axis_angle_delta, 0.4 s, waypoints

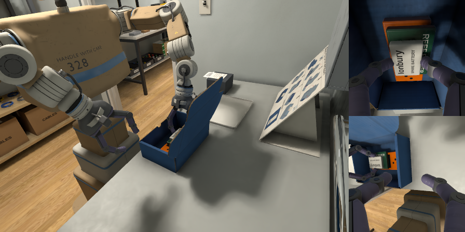R 423 -186 166, 30 46 -84, -15 -84 -51, 45, tips 0 -31 146, 0 30 146. L 457 28 51, -2 -31 -95, 100 -6 0, 39, tips 0 28 146, 0 -27 146. Base. Camera 799 -482 525, -48 69 -54, 85 53 -8

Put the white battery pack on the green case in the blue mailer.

right position: 0.0 0.0 0.0; gripper: 4.7; thumb: 0.0 -0.2 0.0; index: 0.0 0.3 0.0
left position: 0.0 0.2 0.1; gripper: 2.4; thumb: 0.0 -1.3 -0.4; index: 0.0 1.9 -0.5
base: 0.0 0.0 0.0
